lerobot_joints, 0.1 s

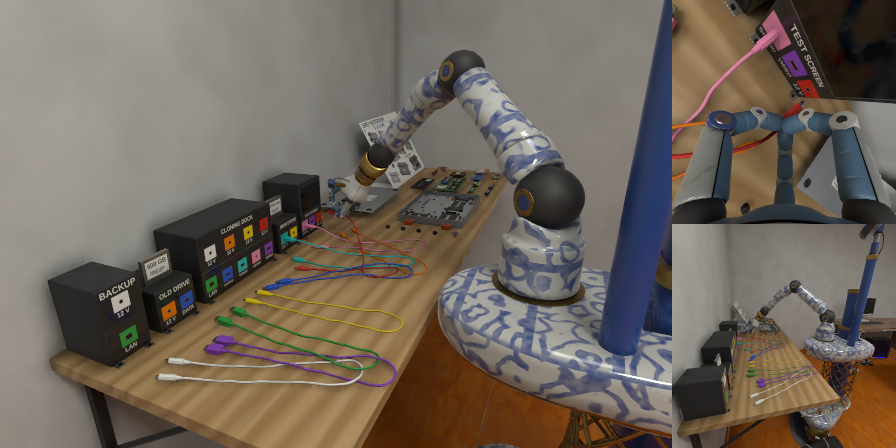R joints 45 47 14 90 43 15 -13, 635 -304 63, 62 -6 -78, 31 -89 32, 2, tips 0 -10 132, 5 3 129, -8 6 132. Torso joints 495. Base. Camera 42 841 494, 43 -83 -34, -89 -45 -4
{"j1.pos": 44.8, "j2.pos": 47.3, "j3.pos": 13.8, "j4.pos": 89.8, "j5.pos": 43.4, "j6.pos": 14.6, "j7.pos": -12.8, "grip.pos": 1, "thumb_x.pos": 0.0, "thumb_y.pos": -9.8, "thumb_z.pos": 132.2, "index_x.pos": 5.5, "index_y.pos": 3.1, "index_z.pos": 129.0, "middle_x.pos": -8.2, "middle_y.pos": 6.5, "middle_z.pos": 132.1, "t1.pos": 495.0, "forward.pos": 0.0, "left.pos": 0.0, "turn_left.pos": 0.0}

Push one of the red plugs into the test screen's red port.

{"j1.pos": 60.5, "j2.pos": 53.2, "j3.pos": 31.8, "j4.pos": 92.1, "j5.pos": 43.6, "j6.pos": 8.6, "j7.pos": -29.6, "grip.pos": 0, "thumb_x.pos": 0.0, "thumb_y.pos": -4.4, "thumb_z.pos": 128.6, "index_x.pos": 3.2, "index_y.pos": 1.8, "index_z.pos": 128.0, "middle_x.pos": -1.2, "middle_y.pos": 1.0, "middle_z.pos": 126.6, "t1.pos": 495.0, "forward.pos": 0.0, "left.pos": 0.0, "turn_left.pos": 0.0}
